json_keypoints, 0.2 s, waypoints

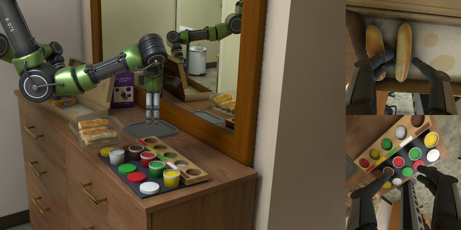R 475 -439 1098, 0 0 -100, -61 -79 0, 58, tips 0 -38 145, 12 37 146, -12 37 146. L 533 339 926, 0 0 -100, 6 -100 0, 36, tips 0 27 146, 12 -27 146, -12 -26 146. Base. Camera -336 -1530 1588, 60 73 -34, 78 -63 2
{"right": {"points": [475.7, -439.4, 1218.0, 499.0, -408.7, 1097.9, 451.8, -470.3, 1098.1], "thumb": [0.0, -38.0, 145.3], "index": [11.5, 36.6, 146.3], "middle": [-11.5, 36.6, 146.3]}, "left": {"points": [533.4, 338.3, 1046.4, 534.6, 310.6, 926.3, 531.5, 366.7, 926.5], "thumb": [0.0, 26.8, 145.6], "index": [11.5, -26.7, 146.2], "middle": [-11.5, -26.3, 146.3]}, "base": [0.0, 0.0, 0.000]}

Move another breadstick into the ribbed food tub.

{"right": {"points": [475.0, -439.7, 1218.1, 498.6, -408.9, 1098.0, 451.1, -470.6, 1098.1], "thumb": [0.0, -38.3, 145.3], "index": [11.5, 36.4, 146.6], "middle": [-11.5, 36.4, 146.6]}, "left": {"points": [533.2, 338.2, 1044.4, 534.7, 312.9, 924.3, 531.3, 364.4, 924.5], "thumb": [0.0, 24.7, 144.7], "index": [11.5, -23.4, 146.2], "middle": [-11.5, -22.9, 146.2]}, "base": [-0.3, -0.9, 0.000]}
